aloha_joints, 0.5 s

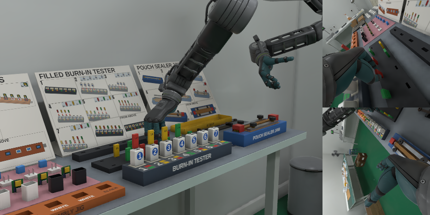R joints -53 16 -16 126 63 -88 18, -13 -20 257, -84 54 2, 38 62 -68, 96, tips 15 -12 123, 21 106 124, 4 106 125, -13 107 122. L joints 4 53 -57 99 2 -78 128, 331 385 51, 0 -1 -100, -37 -93 1, 3, tips 15 -34 124, 16 -61 125, 6 -43 70, -10 -40 62. Torso joints 593. Base. Camera -150 1523 391, 37 -91 -18, -93 -37 0
[0.067, 0.924, -0.988, 1.731, 0.038, -1.369, 2.241, 0.04, 0.015, -0.034, 0.124, 0.016, -0.061, 0.125, 0.006, -0.043, 0.070, -0.010, -0.040, 0.062, -0.920, 0.275, -0.279, 2.200, 1.092, -1.533, 0.320, 1.00, 0.015, -0.012, 0.123, 0.021, 0.106, 0.124, 0.004, 0.106, 0.125, -0.013, 0.107, 0.122, 0.593, 0.000, 0.000, 0.000]

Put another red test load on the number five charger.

[0.055, 0.957, -0.975, 1.793, 0.051, -1.399, 2.241, 0.00, 0.017, -0.049, 0.119, 0.018, -0.046, 0.120, 0.006, -0.043, 0.066, -0.010, -0.041, 0.058, -0.920, 0.275, -0.279, 2.199, 1.092, -1.532, 0.319, 1.00, 0.015, -0.012, 0.123, 0.021, 0.106, 0.124, 0.004, 0.106, 0.125, -0.013, 0.107, 0.122, 0.593, 0.000, 0.000, 0.000]
